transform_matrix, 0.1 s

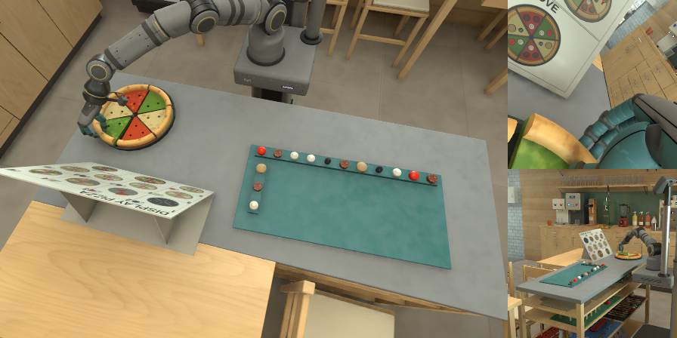R 551 -442 43, 8 -7 -99, 87 -49 10, 13, tips 13 25 104, 18 50 105, 3 50 105. Base. Camera 880 164 763, -40 -11 -91, -24 97 -1
matrix: 0.495 0.866 0.077 0.551 0.869 -0.491 -0.067 -0.442 -0.020 0.100 -0.995 0.043; gripper: 0.013; thumb: 0.013 0.025 0.104; index: 0.018 0.050 0.105; middle: 0.003 0.050 0.105
base: 0.000 0.000 0.000

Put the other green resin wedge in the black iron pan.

matrix: 0.494 0.869 0.028 0.547 0.869 -0.493 -0.034 -0.440 -0.016 0.041 -0.999 0.036; gripper: 0.001; thumb: 0.015 0.044 0.098; index: 0.017 0.040 0.101; middle: 0.004 0.044 0.103
